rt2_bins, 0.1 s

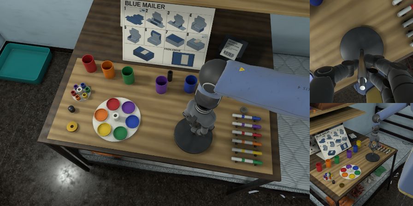R 601 -357 916, 0 1 -100, -70 -71 0, 0, tips 0 -14 176, 15 14 178, -15 3 175. Base. Camera 268 -207 1797, 44 1 -90, 0 -100 -1

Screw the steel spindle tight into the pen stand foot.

0 129 128 128 128 128 93 255 128 128 128 128 128 128 128 128 128 128 128 128
